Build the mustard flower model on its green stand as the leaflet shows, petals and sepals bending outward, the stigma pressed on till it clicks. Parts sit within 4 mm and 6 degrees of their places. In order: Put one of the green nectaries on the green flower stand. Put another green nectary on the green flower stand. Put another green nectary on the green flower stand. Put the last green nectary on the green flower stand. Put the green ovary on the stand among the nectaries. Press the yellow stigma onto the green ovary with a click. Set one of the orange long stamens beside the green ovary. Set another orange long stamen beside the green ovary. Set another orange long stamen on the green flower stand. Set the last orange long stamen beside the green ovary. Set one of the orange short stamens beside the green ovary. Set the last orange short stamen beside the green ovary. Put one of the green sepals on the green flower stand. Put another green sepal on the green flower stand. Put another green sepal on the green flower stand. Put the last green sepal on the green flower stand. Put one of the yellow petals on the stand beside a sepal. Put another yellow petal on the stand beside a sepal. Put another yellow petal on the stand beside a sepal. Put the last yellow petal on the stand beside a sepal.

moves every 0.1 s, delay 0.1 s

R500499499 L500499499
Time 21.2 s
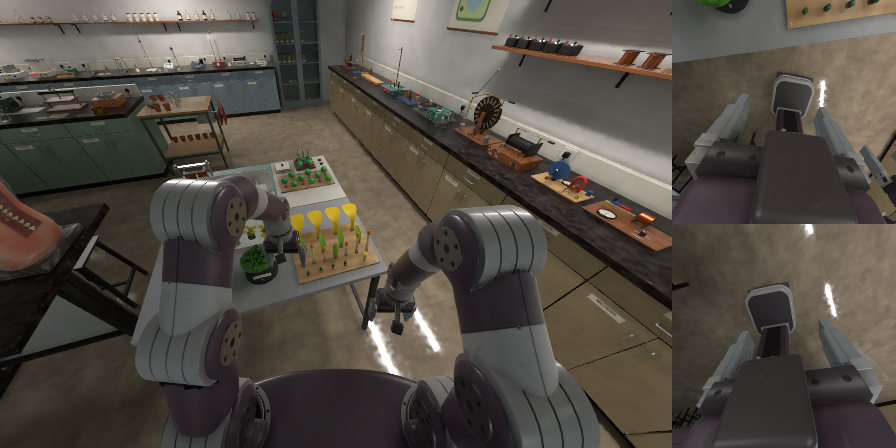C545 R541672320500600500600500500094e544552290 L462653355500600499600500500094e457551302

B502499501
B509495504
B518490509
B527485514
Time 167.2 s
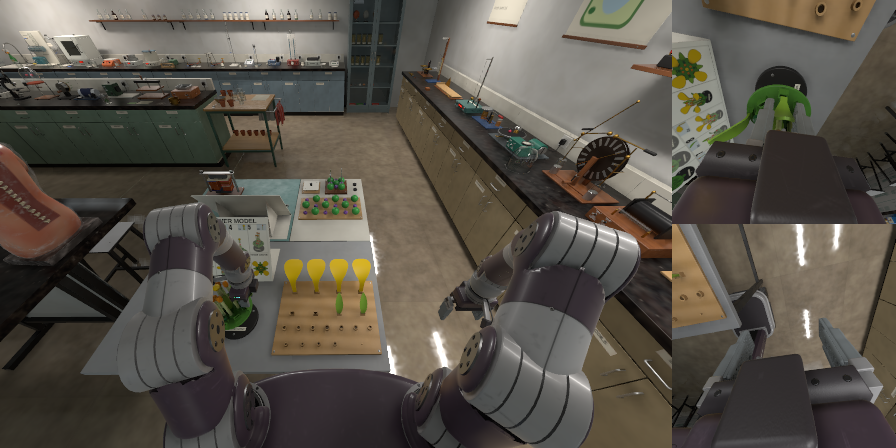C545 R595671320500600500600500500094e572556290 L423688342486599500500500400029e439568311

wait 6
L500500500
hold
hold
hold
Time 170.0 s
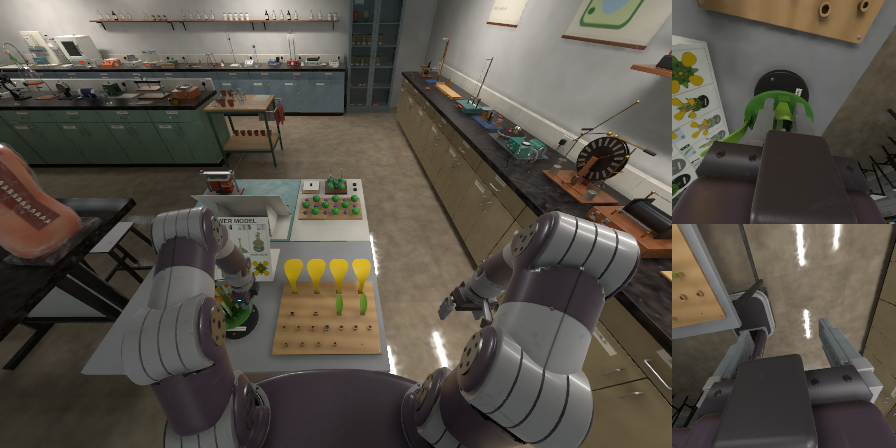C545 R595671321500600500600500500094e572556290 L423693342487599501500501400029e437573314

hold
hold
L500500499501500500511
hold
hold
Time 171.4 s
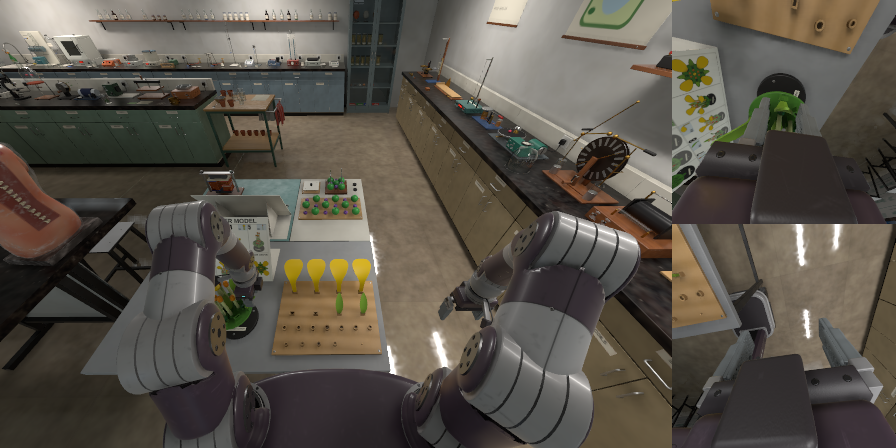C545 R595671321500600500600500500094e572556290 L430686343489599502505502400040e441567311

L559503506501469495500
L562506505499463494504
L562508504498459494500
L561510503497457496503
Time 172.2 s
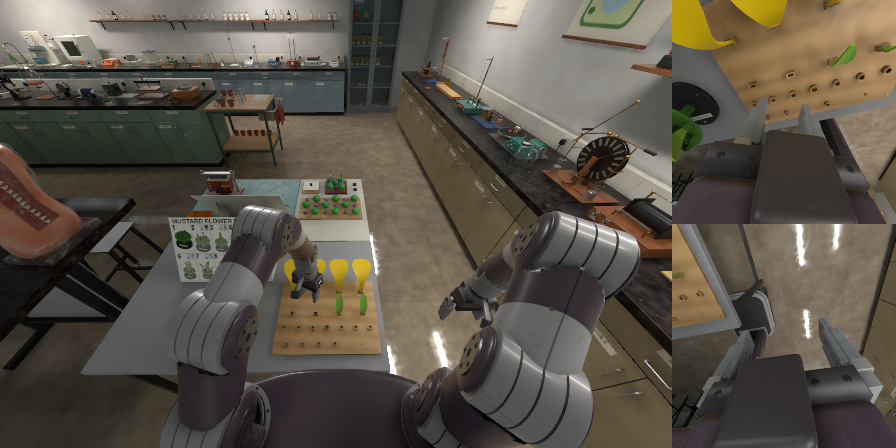C545 R595671320500600500600500500094e572556290 L480693347498599490592497461046e469575317

L554522504495471502500
L546525503497479502500
L530526502499489501500
L515524501
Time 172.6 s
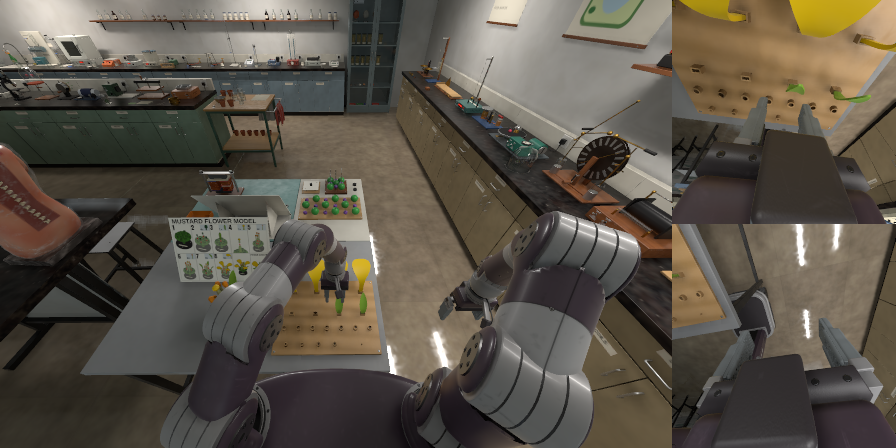C545 R595671320500600500600500500094e571556290 L502702348499598483600501499046e482588321

L505518500
L501511500
L499505500
L499501499
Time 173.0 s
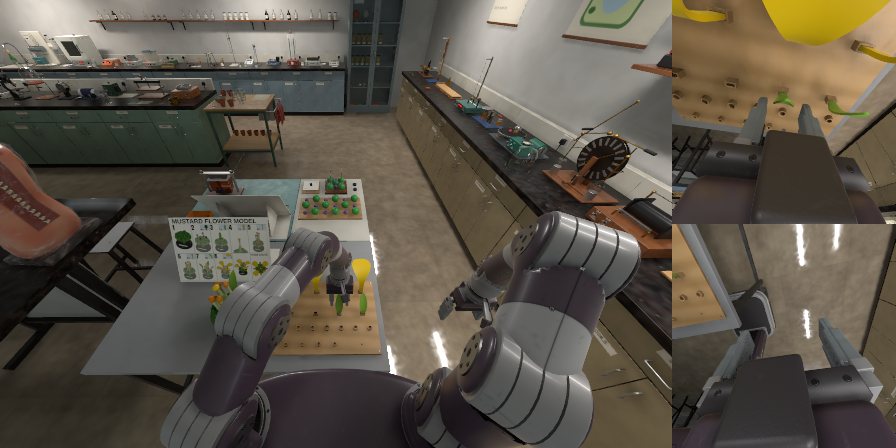C545 R595671320500600500600500500094e571556290 L504709349499598483600501500046e486596322

hold
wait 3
L498499499
hold
hold
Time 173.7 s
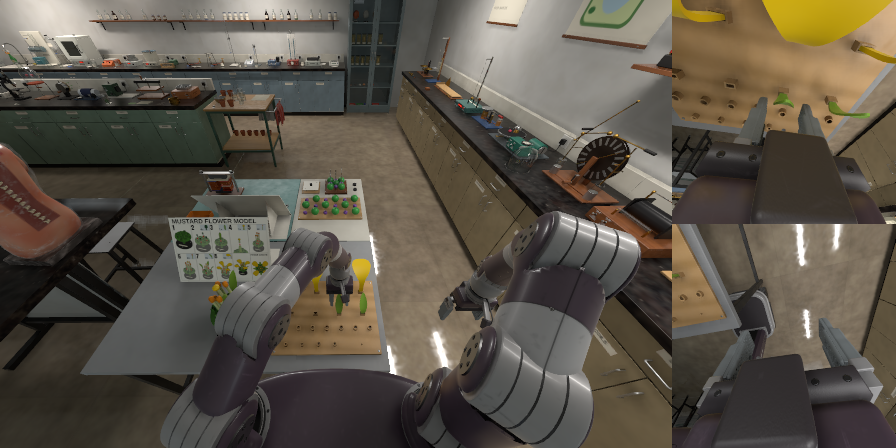C545 R595671320500600500600500500094e571556290 L504709349500599483600500500046e486596322

hold
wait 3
L499508499
L499516499500499500500
L499515499
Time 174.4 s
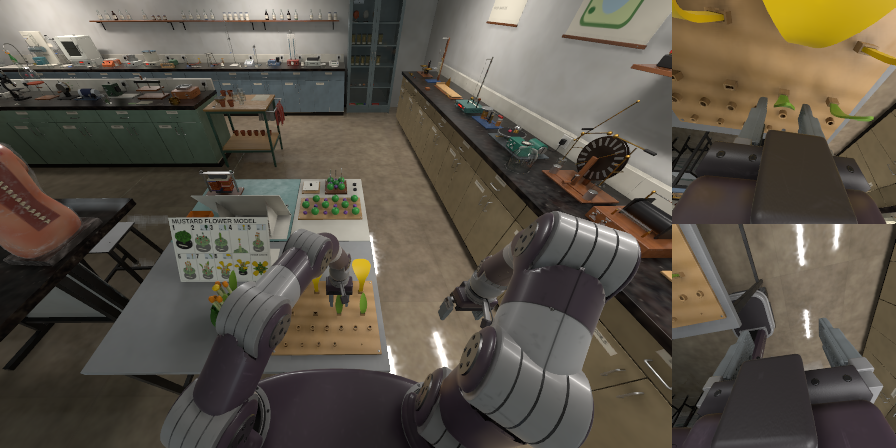C545 R595671320500600500600500500094e571556290 L504712349500598483600500500046e486597323

L499508499
L499503499
hold
hold
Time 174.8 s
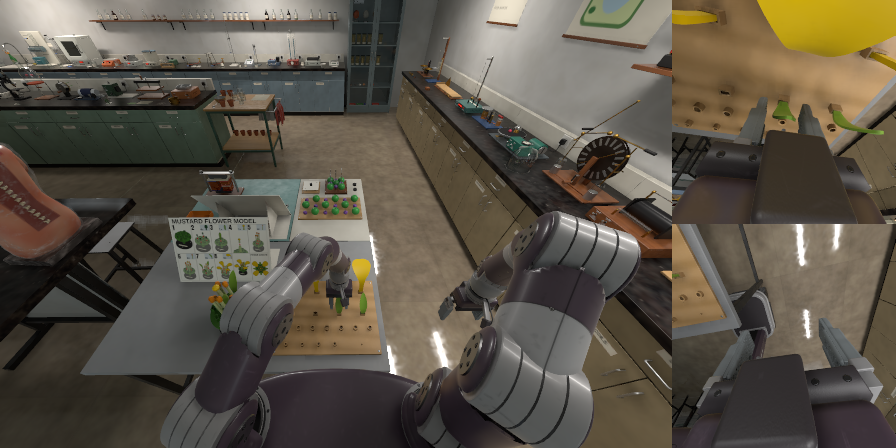C545 R595671320500600500600500500094e571556290 L504715348500599483600500501046e486601324

L500499500500500500460
L500499500500500500460
L499499499500500500462
hold
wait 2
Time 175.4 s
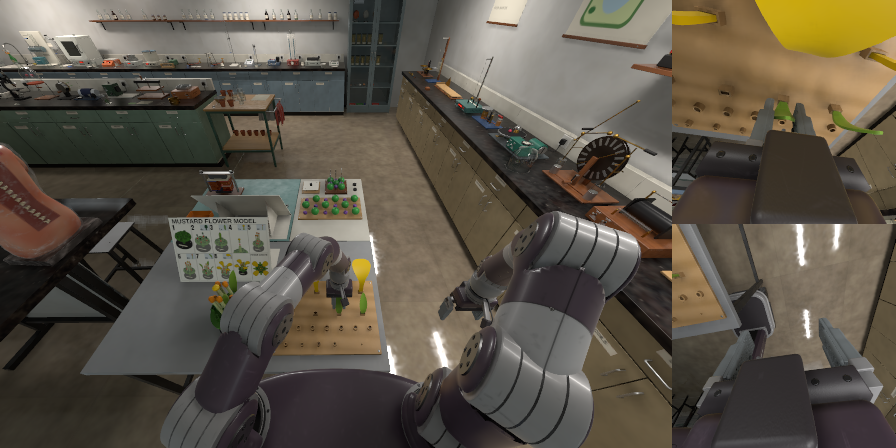C545 R595671320500600500600500500094e571556290 L504715349500598483600501501029e486601324

L499497499
L499494499
L499491499
L499487499
L499479499
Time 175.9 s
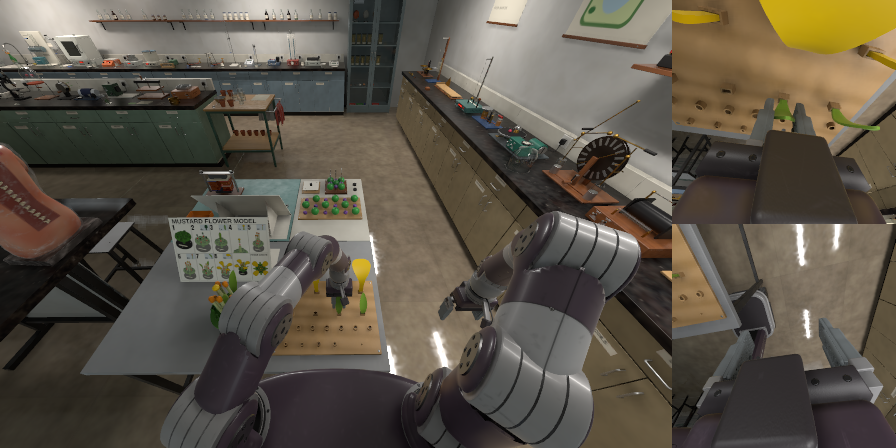C545 R595671320500600500600500500094e571556290 L504713349500599483600501501029e486599323

L498470498
L491456497500497500500
L483446495499493500500
L472444491499489500500
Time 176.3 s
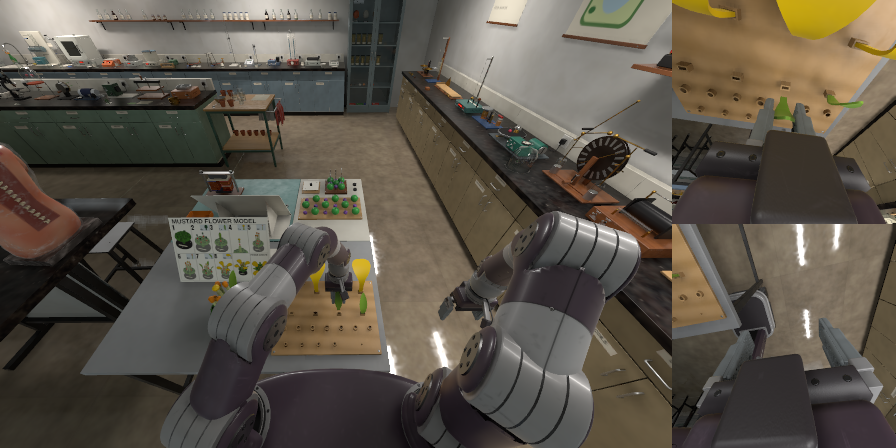C545 R595672320500600500600500500094e571556290 L503701348500599484600500502029e483588320

L462447488499486500500
L454452487499484501500
L449458487499482501500
L446463486499480501500
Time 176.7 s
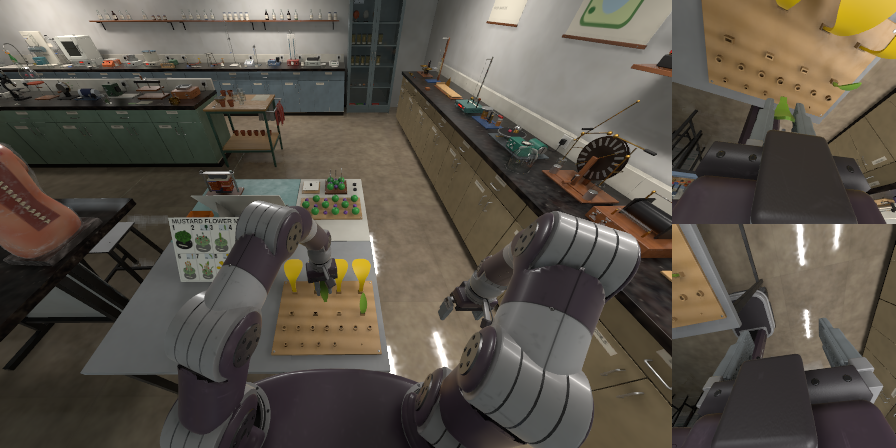C545 R595671320500600500600500500094e571556290 L488678345504599484598499522029e471567312

L444467486499479501500
L442470486499478501500
L440474485499477501500
L438477486499477502500
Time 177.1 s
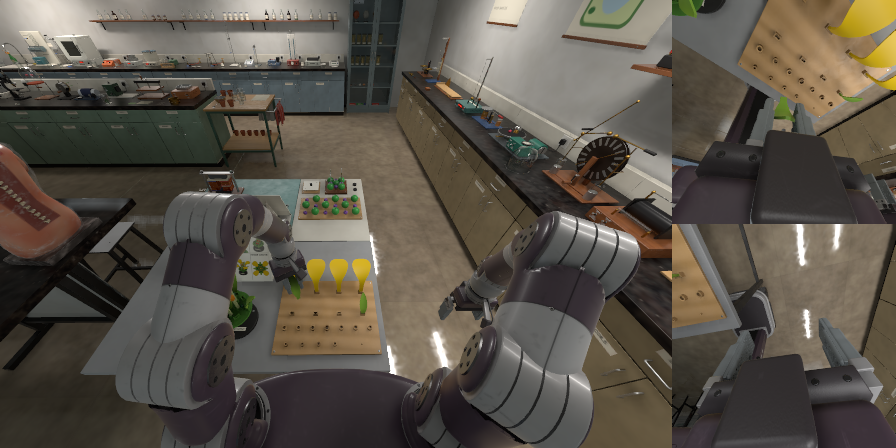C545 R595671320500600500600500500094e572556290 L465664340509599486586499550029e456555301

L437480486499477502500
L437483487500476502500
L436486488500476502500
L435490488499477502500
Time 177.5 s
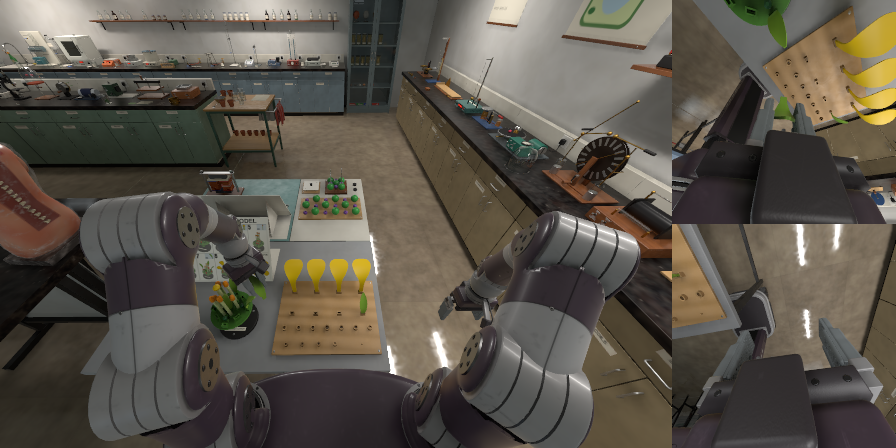C545 R595671321500600500600500500094e572556290 L439655335513599490564499577029e444549292

L434494489499478502500
L433499491500478502500
L433505493500479502500
L435513496500481501500
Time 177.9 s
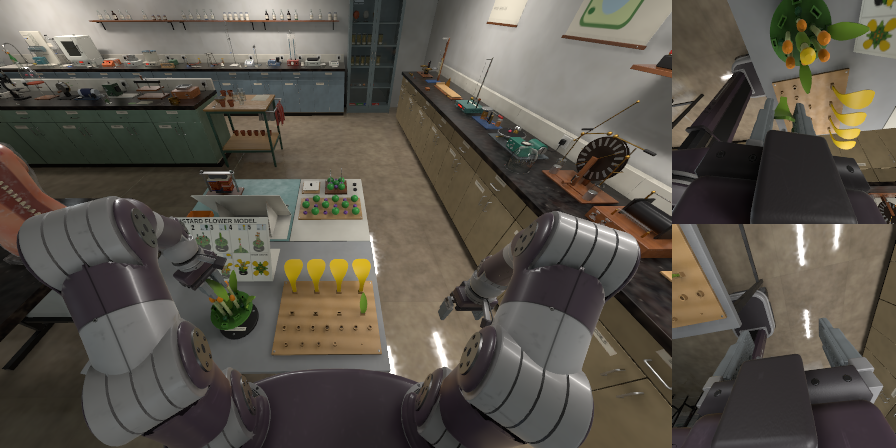C545 R595671321500600500600500500094e572556290 L412652331515599494535500594029e432550290

L439522501500482501500
L451533507500485502500
L465542512500487502500
L483548518500490502500
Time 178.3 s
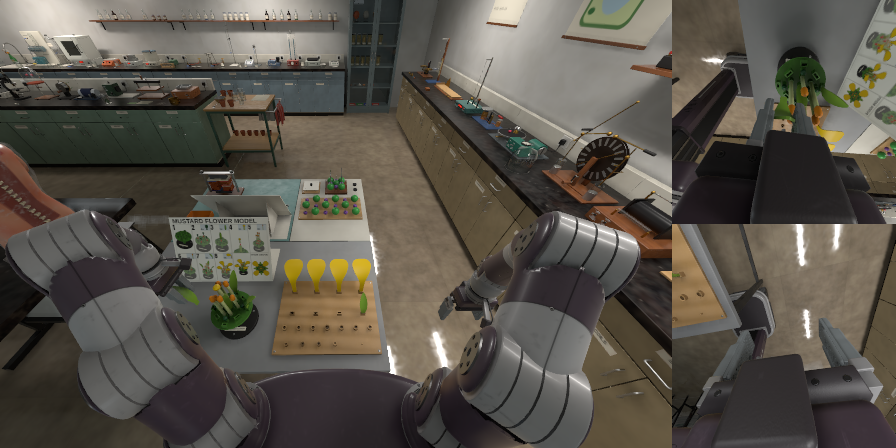C545 R595671321500600500600500500094e572556290 L387662332516599498510501599029e416561295

L497550521501494502500
L505543519501497501500
L507532514
L505521507
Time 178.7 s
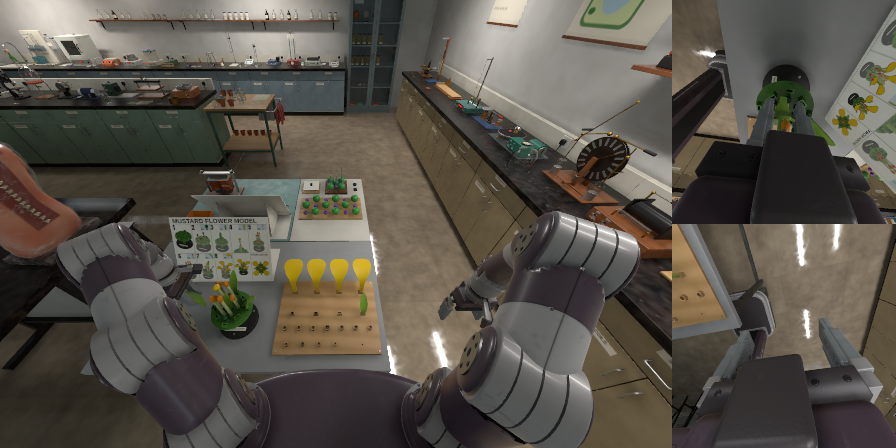C545 R595671320500600500600500500094e572556290 L384681339515599498500502600029e409576304

L503513501
L501506499
hold
hold
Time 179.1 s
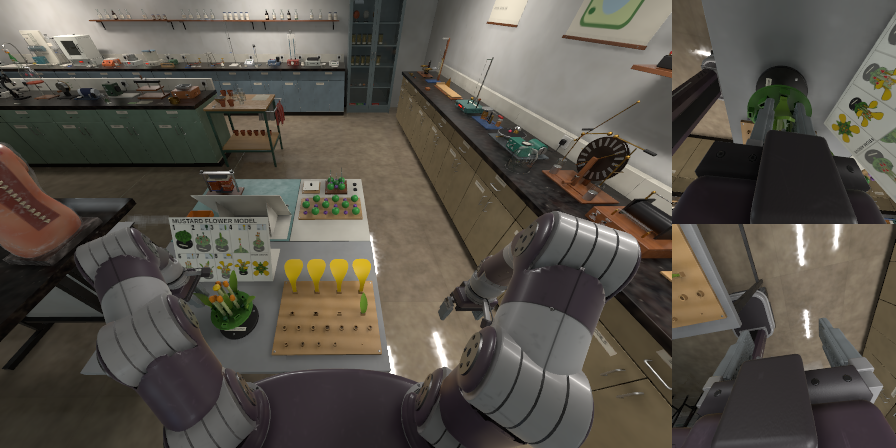C545 R595671320500600500600500500094e572556290 L385688342515599499500501600029e408580307

hold
hold
L501499499
L502499499
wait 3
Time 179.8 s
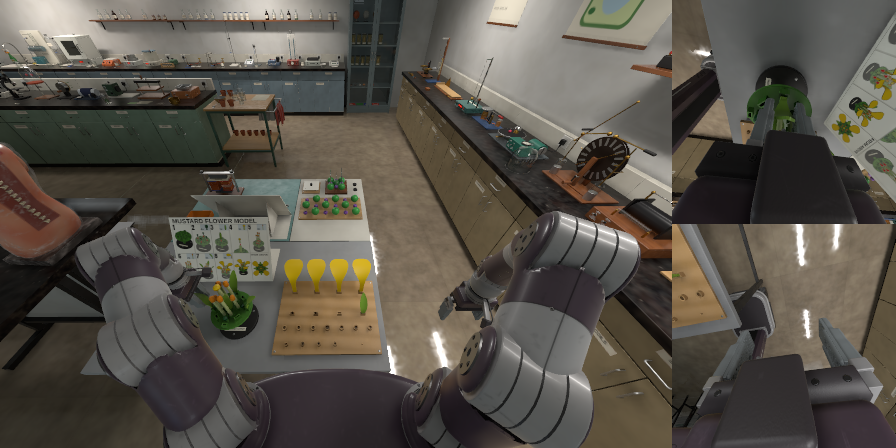C545 R595671320500600500600500500094e572556290 L386688342515599499500501600029e408580307

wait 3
L500500499
L500501499
L501502499
L501503499
L500504499
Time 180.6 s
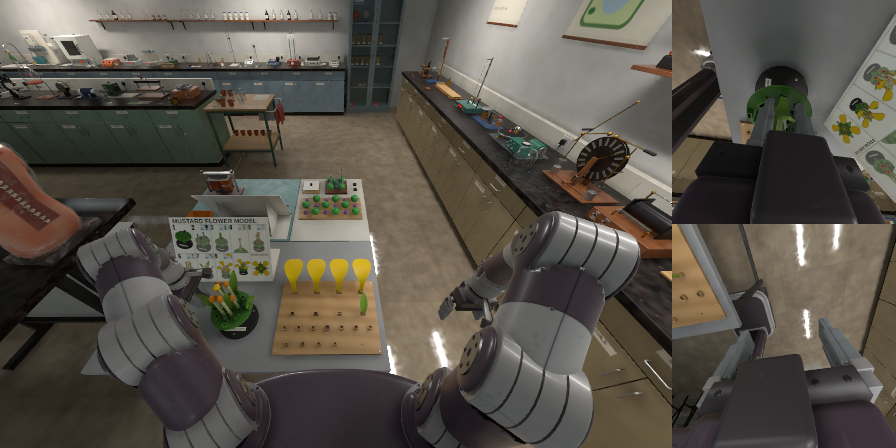C545 R595671320500600500600500500094e572556290 L386689342515599499500501600029e408581307

L500504499
L501505499
L501505499
L500504499
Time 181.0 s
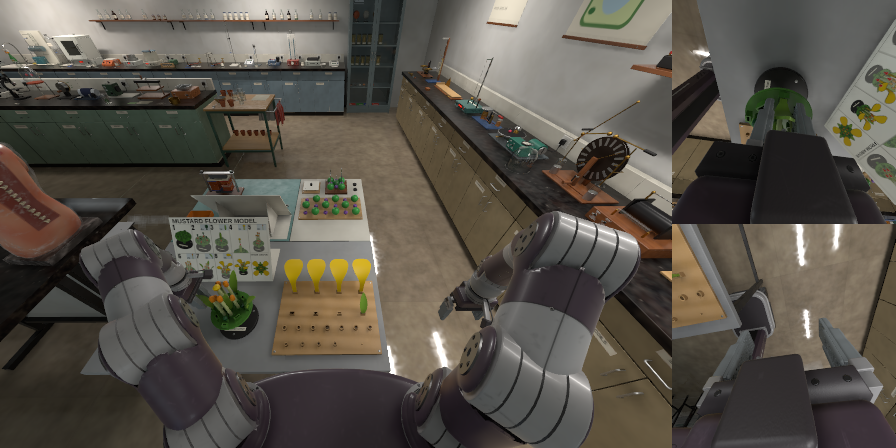C545 R595671320500600500600500500094e572556290 L386692342515599499500501600029e407583308

L500504499
L500503499
hold
hold
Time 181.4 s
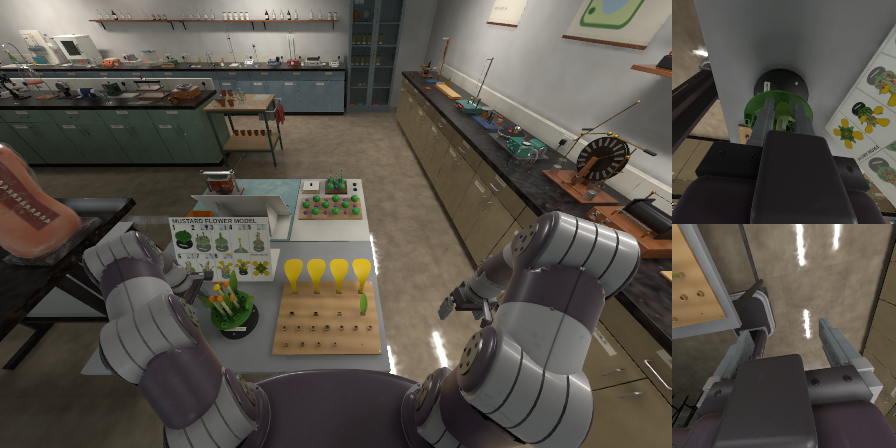C545 R595671320500600500600500500094e572556290 L386693342515599499500501600029e407584308

L501499499500500501511
hold
hold
L500499499
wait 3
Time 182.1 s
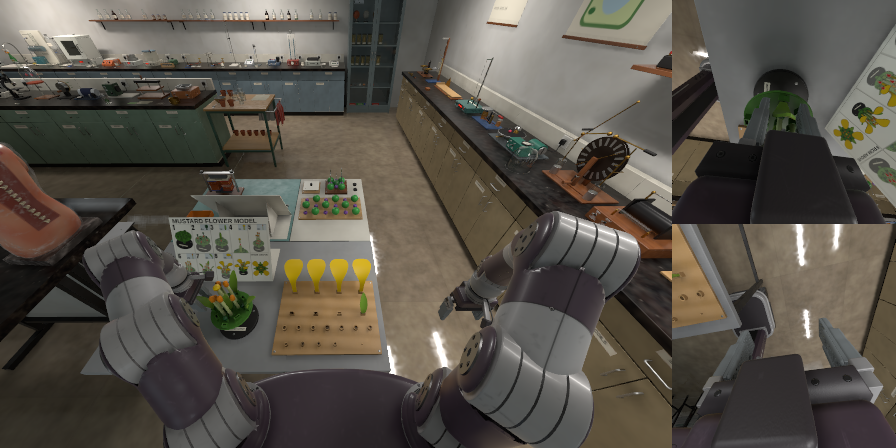C545 R595671320500600500600500500094e572556290 L386693342514599499500501600040e407584308

L499488499
L498474499
L500458499
L505448499
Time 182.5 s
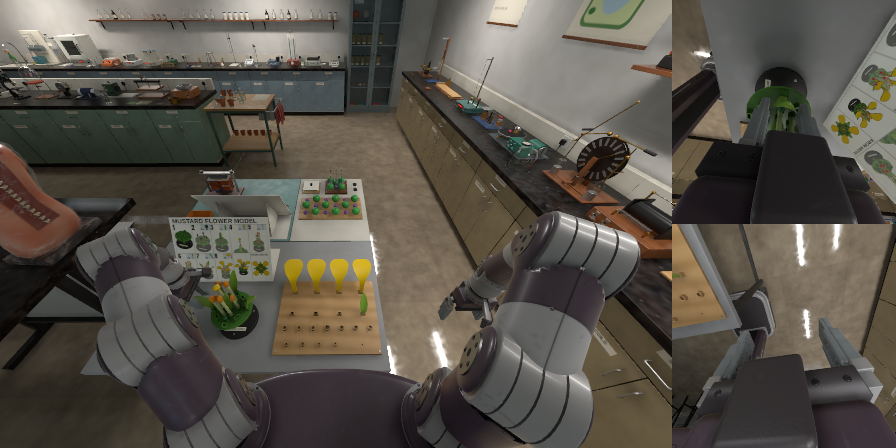C545 R595671320500600500600500500094e572556290 L385686342514599499500501600040e408580307

L517446501
L531451502499500499500
L546461503498500499500
L556471503498501499500
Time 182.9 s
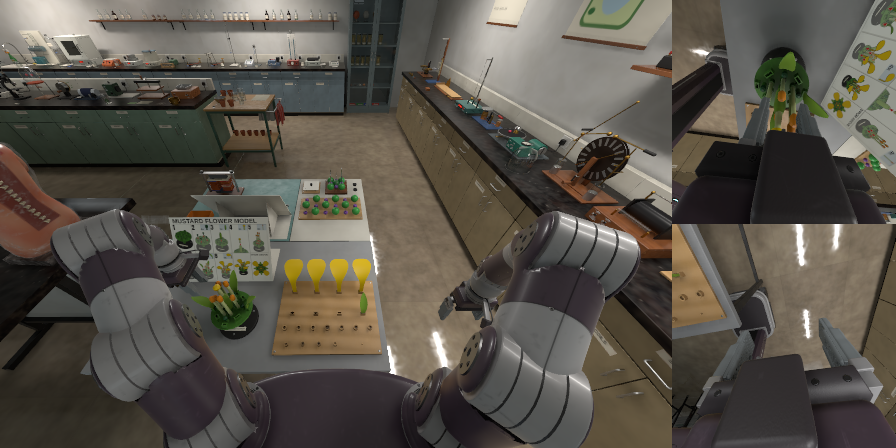C545 R595671321500600500600500500094e572556290 L394665343514599499499501600040e417565302

L561481502498504500500
L563488502498507499500
L564494502498512499500
L565499502499517499503
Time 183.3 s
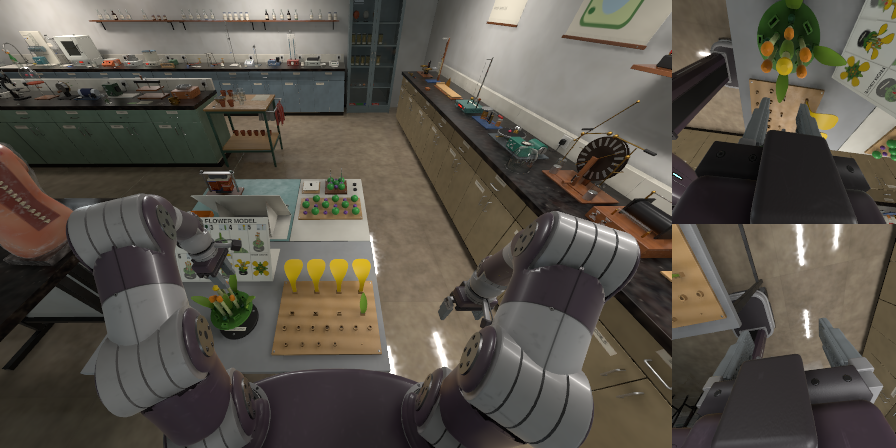C545 R595671321500600500600500500094e572556290 L419658344513599495507504600040e432556299

L565503502499520499500
L564506502499523498503
L564509502500525498500
L564512502500527498500
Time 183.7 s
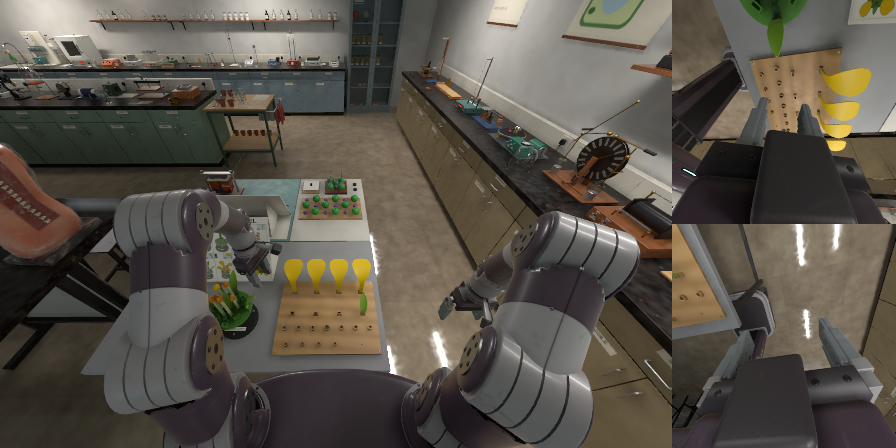C545 R595671321500600500600500500094e572556290 L446660345510599490537505593044e445554301

L563514502500528498500
L562516502500528498500
L561518502500528497500
L560520502501529497500
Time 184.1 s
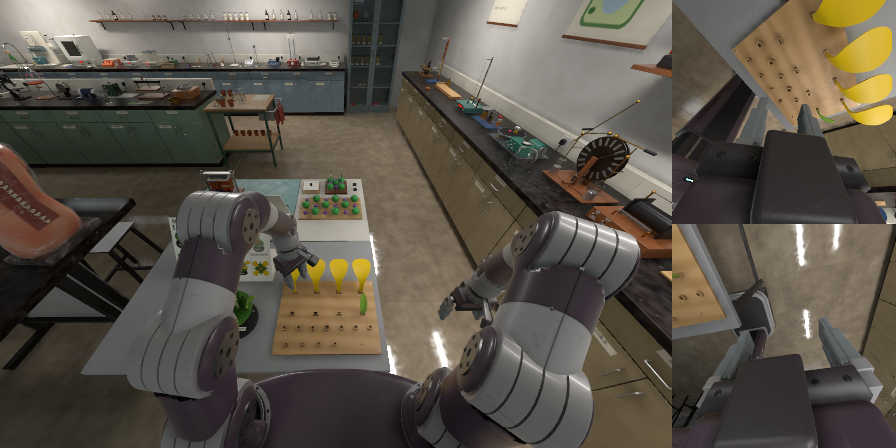C545 R595671320500600500600500500094e572556290 L473666346506599486571505570044e459558306

L559523502501528497500
L559525501500527497500
L558528501500526497500
L556531502500524497500
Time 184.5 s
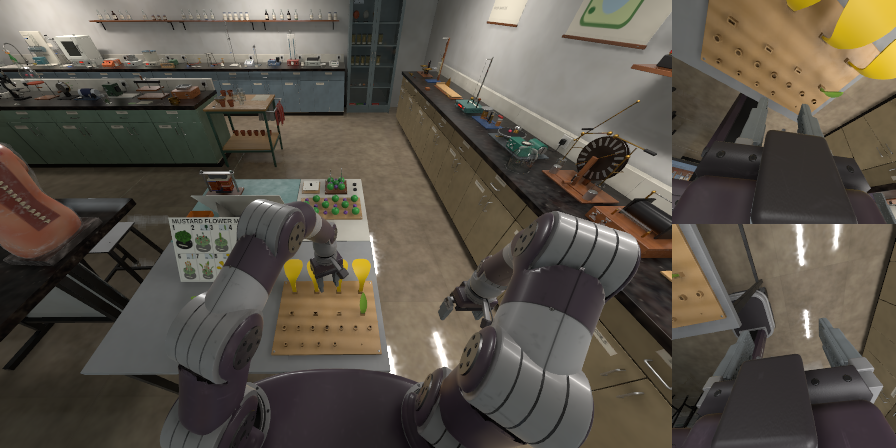C545 R595671320500600500600500500094e571556290 L498676347503599484593503536044e475568312

L554534502500522497500
L551538502500519497500
L543542502501514498500
L534544501501510498500
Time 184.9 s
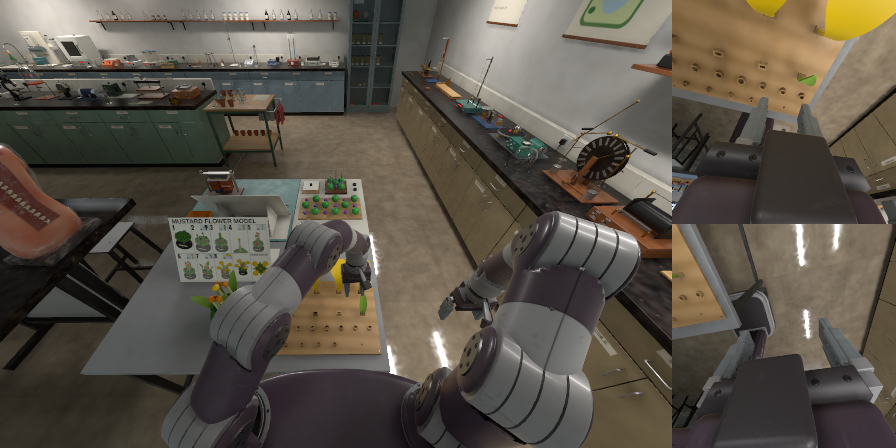C545 R595671320500600500600500500094e571556290 L520692348500598482600502507044e490585316

L521540499
L509532499501502499500
L502521499
L500513499
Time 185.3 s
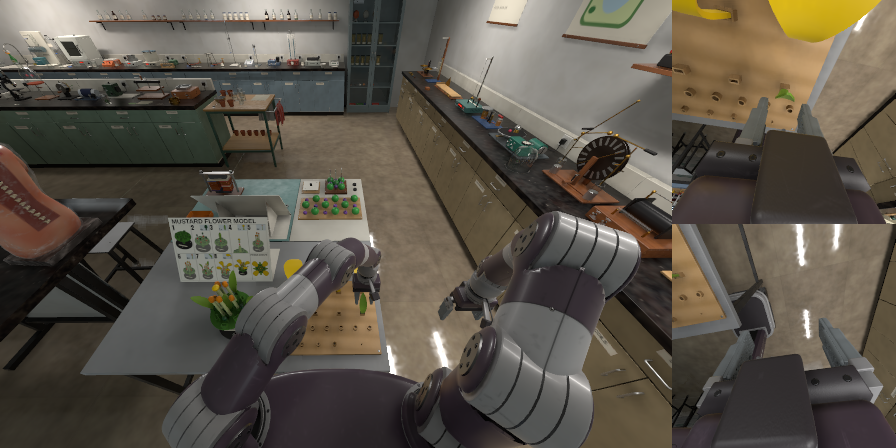C545 R594671320500600500600500500094e571556290 L528708349499598482600501500044e498603319

hold
hold
hold
hold
hold
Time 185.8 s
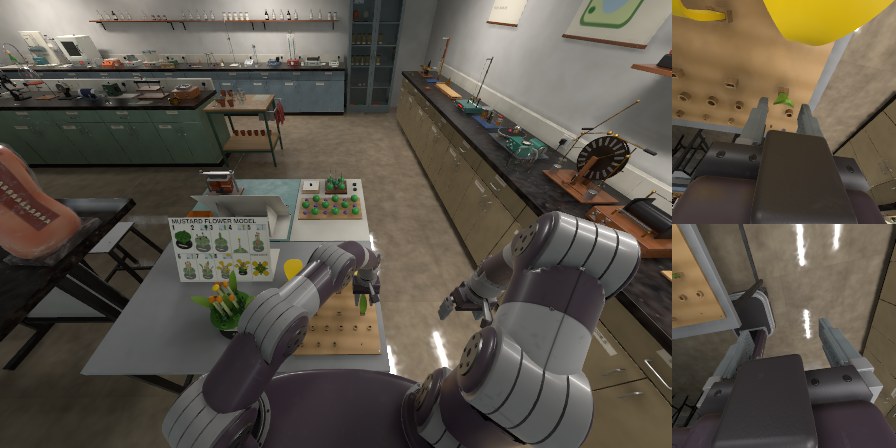C545 R594671320500600500600500500094e571556290 L528710349499599483600501500044e498604319

hold
L498499499
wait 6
L499508499
L499516500
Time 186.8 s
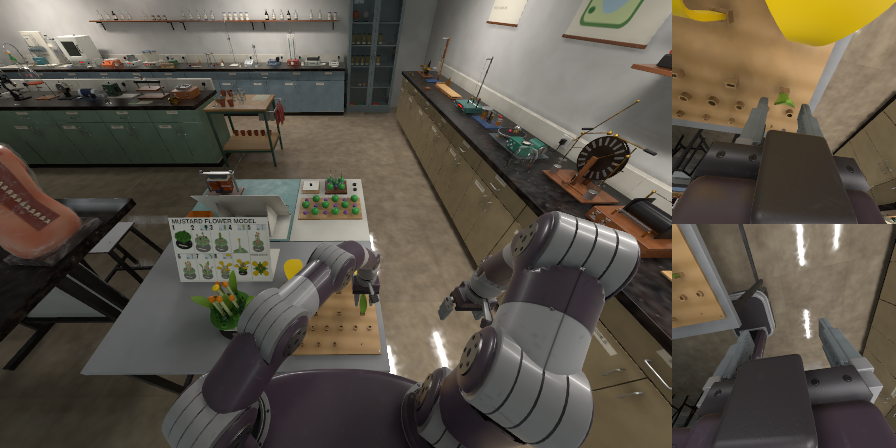C545 R594671320500600500600500500094e571556290 L528710349499599483600501500044e498604319

L499515499
L499508499
hold
L499500499
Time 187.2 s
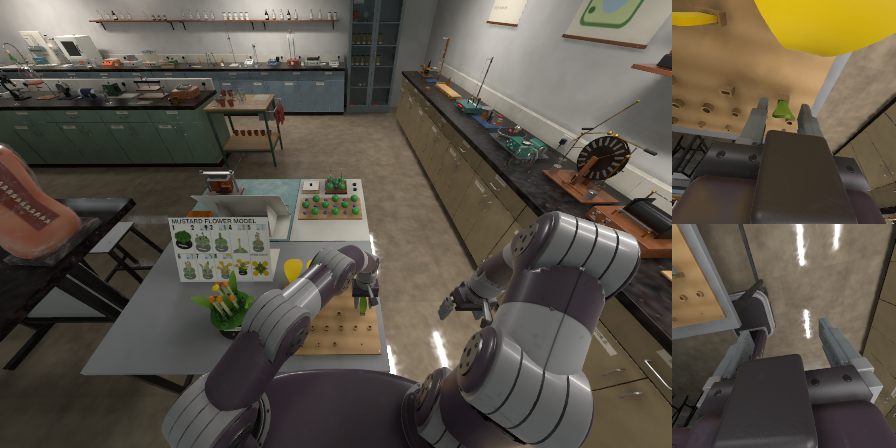C545 R594671320500600500600500500094e571556290 L528715349499599483600501500044e498609319

hold
L499499499500500500460
L499499499500500500460
L499499499500500500471
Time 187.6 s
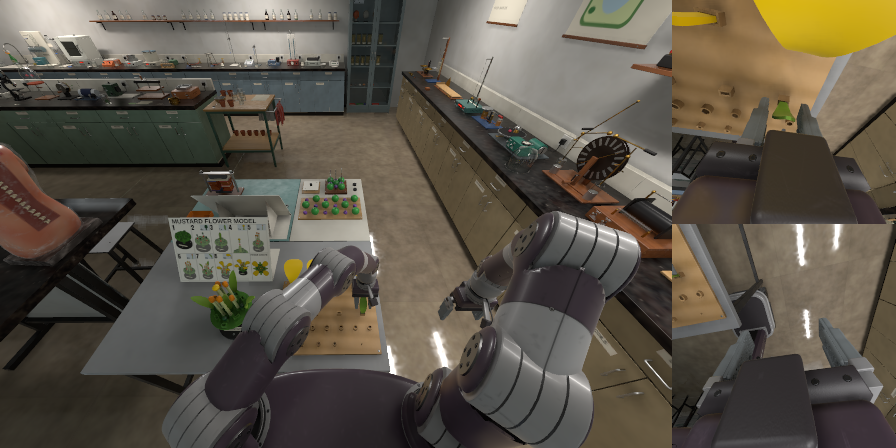C545 R594671320500600500600500500094e571556290 L528715349499599483600501500029e498609319

hold
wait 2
L499497499
L499494499
L499490499
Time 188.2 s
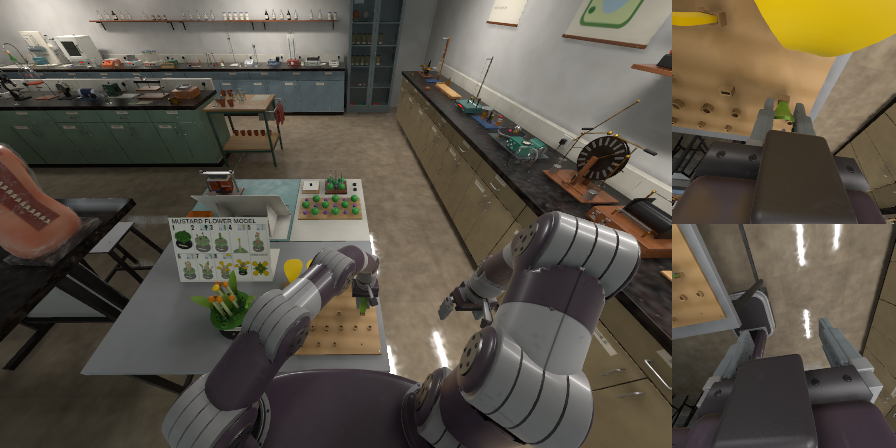C545 R594671320500600500600500500094e571556290 L528715349499599483600501500029e498609319

L499486499
L499477499
L497468498500498500500
L487460496500491500500
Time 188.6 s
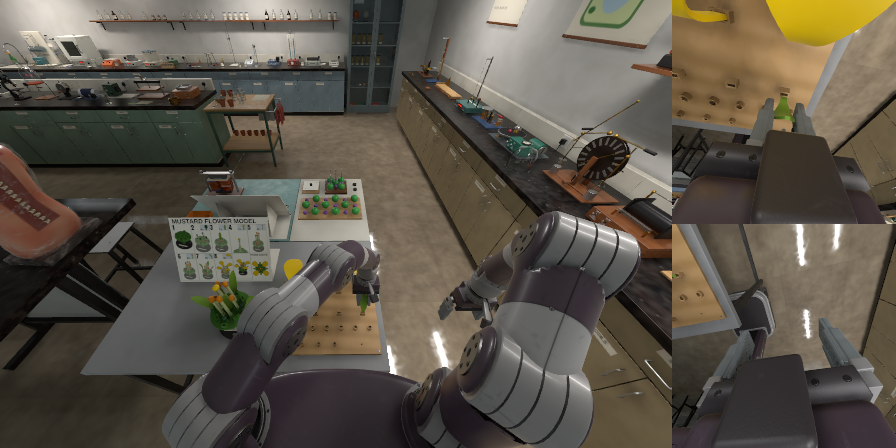C545 R594671320500600500600500500094e571556290 L527707349500599483600500500029e498604319

L474456493499481500500
L459459490499470500500
L447466487499462500500
L442474486499456501500
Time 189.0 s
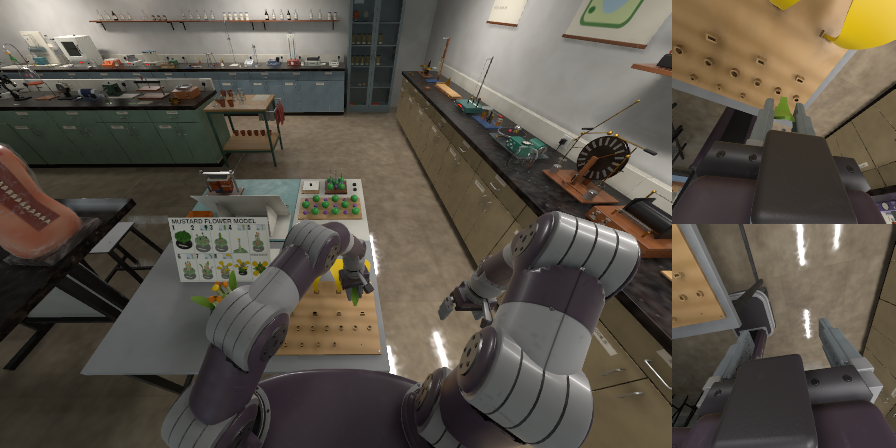C545 R594672320500600500600500500094e571556290 L515690346506599485594499534029e489584316

L441480486499452501500
L443485486499451501500
L444489487499451502500
L445492488499451502500
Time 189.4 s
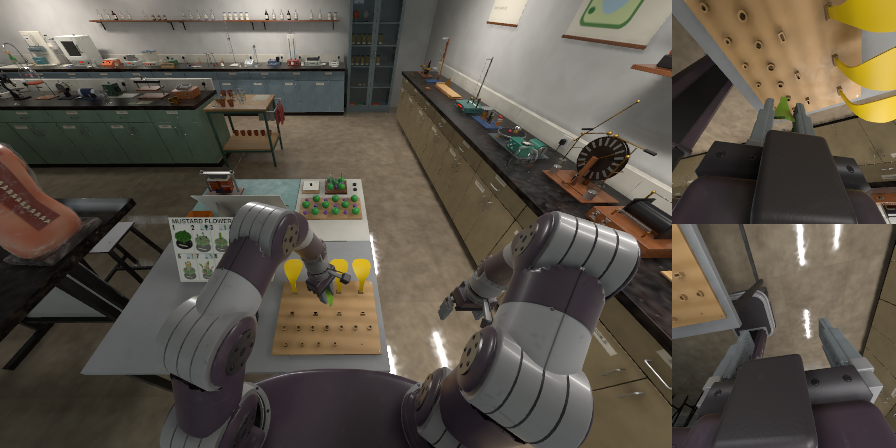C545 R595671320500600500600500500094e572556290 L491683341515598491550500586029e472568311

L445493488499451502500
L445495488499450501500
L445497488499450501500
L443498488500451502500
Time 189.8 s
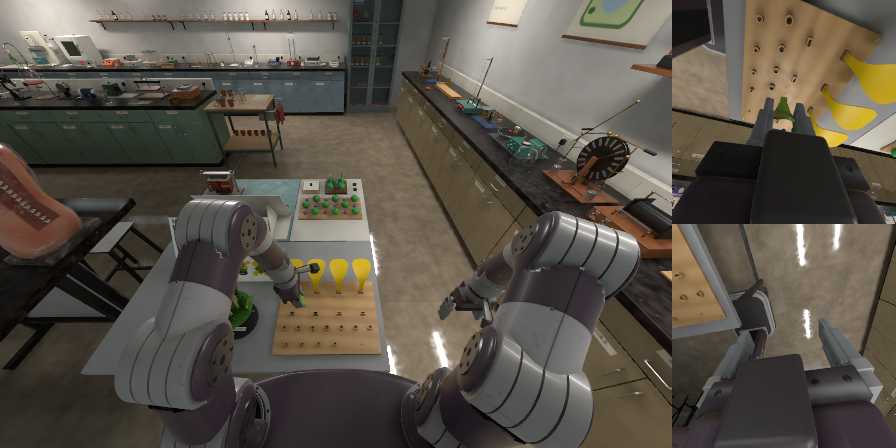C545 R595671321500600500600500500094e572556290 L468680337517599502479502598029e458561305

L442499487499451502500
L439500486499450502500
L436501485499451502500
L433503484499454502500
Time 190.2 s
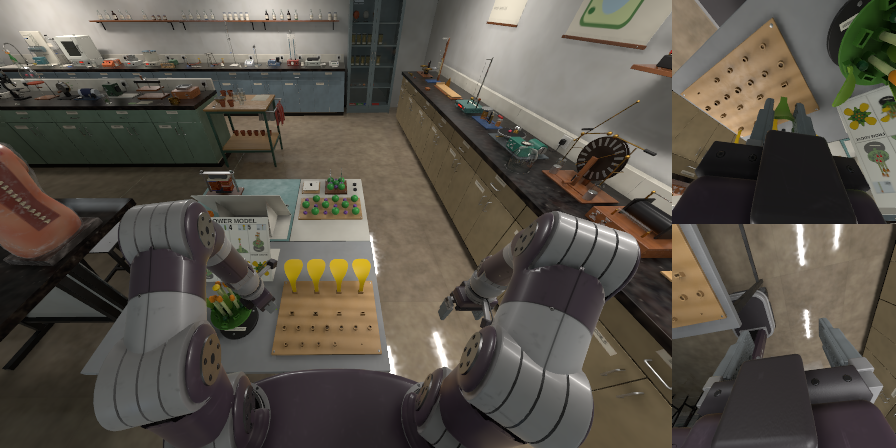C545 R595671321500600500600500500094e572556290 L443679332511599511420502559029e444558300

L432505483499457502500
L434508482498466502500
L439509483499476502500
L452512487499486502500
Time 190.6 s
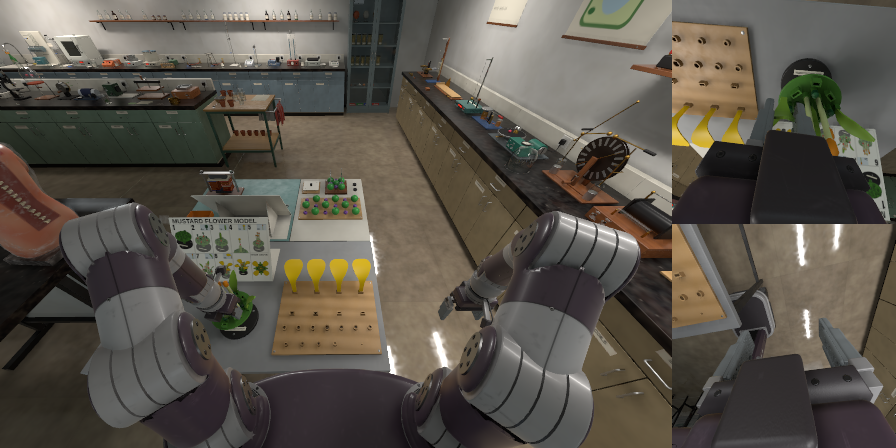C545 R595671321500600500600500500094e572556290 L413682325503599514400502505029e425560297

L468513490
L484513495
L495511497
hold
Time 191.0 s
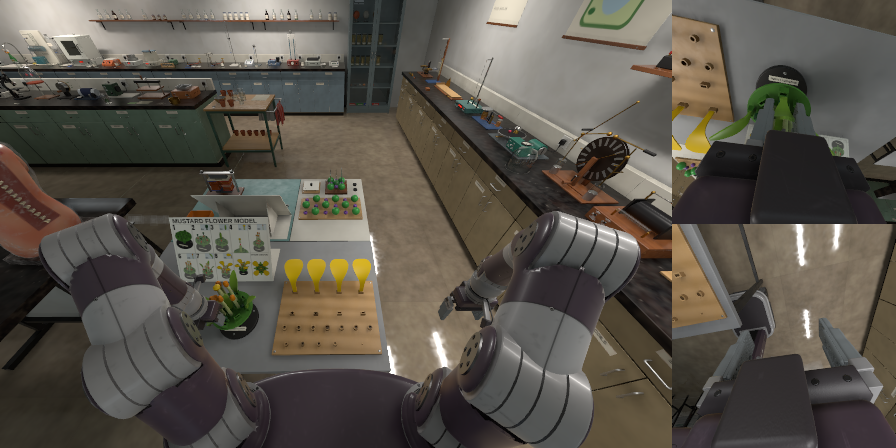C545 R595671321500600500600500500094e572556290 L404688323501599513400501500029e418565297

hold
L500500499
hold
hold
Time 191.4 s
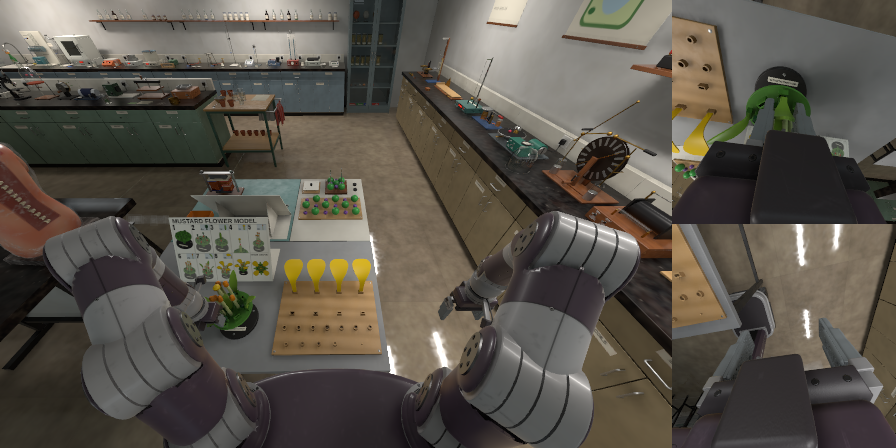C545 R595671321500600500600500500094e572556290 L404688323501599513400501500029e418565298

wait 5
L501499499
hold
hold
hold
L501500500
L501501500499501499500
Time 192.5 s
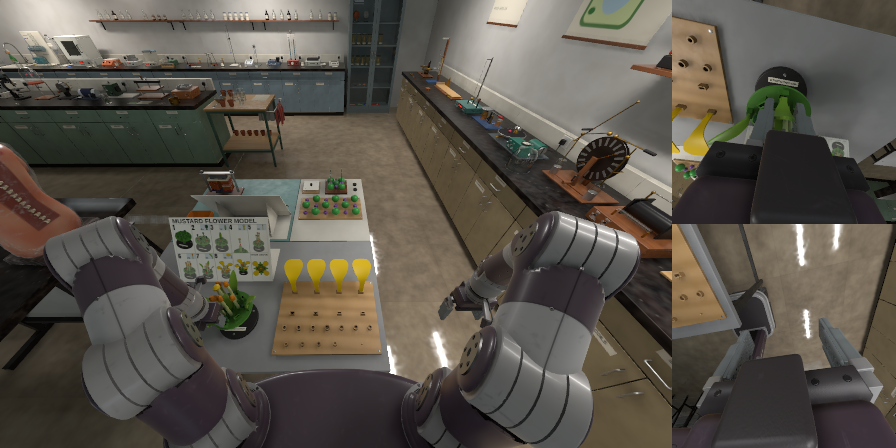C545 R595671321500600500600500500094e572556290 L404688323501599513400501500029e418565298

L501502500
L501504499
L500505499
L500504499
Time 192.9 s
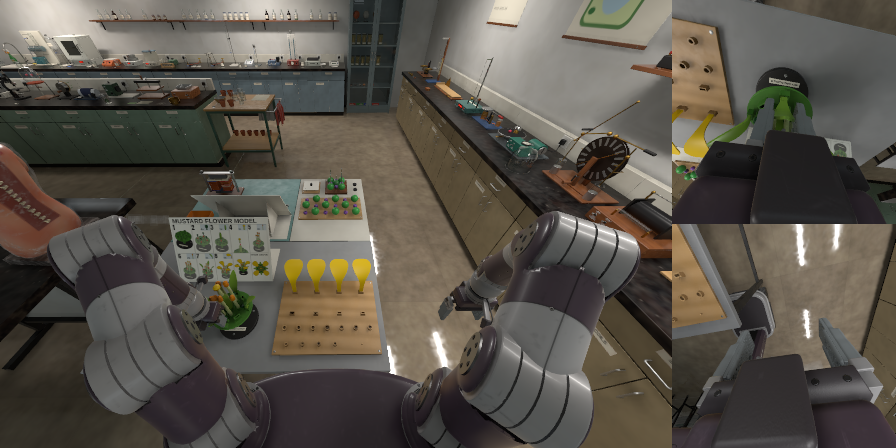C545 R595671321500600500600500500094e572556290 L405689323502599512400502501029e418566299

L500505499
L500505499
L500505499
L500504499
